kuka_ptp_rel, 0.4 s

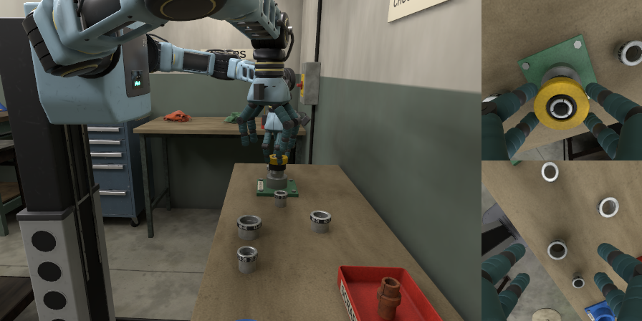R joints 109 41 -105 114 101 -82 104, 419 -120 203, 1 0 -100, 83 -56 0, 75, tips 19 -46 131, 19 46 131, -19 45 131, -19 -45 131. L joints 83 35 -94 98 -97 83 -54, 473 113 103, 0 0 -100, -46 -89 0, 50, tips 19 33 130, 19 -33 131, -19 -33 131, -19 32 131. Torso joints 787. Base. Camera 345 -790 351, 2 96 -27, 100 -2 0

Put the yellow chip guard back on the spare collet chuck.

R: GRIP(75.6)
L: PTP_REL {A1 3.98, A2 2.33, A3 3.32, A4 -1.95, A5 4.19, A6 4.94, A7 3.92}
L: GRIP(85.8)
L: SET_thumb({thumb_x -1.0, thumb_y 10.6, thumb_z 0.3})
L: SET_index({index_x 0.0, index_y -9.5, index_z 0.2})
L: SET_middle({middle_x 0.0, middle_y -10.2, middle_z -0.2})
L: SET_ring({ring_x 0.0, ring_y 10.6, ring_z 0.2})
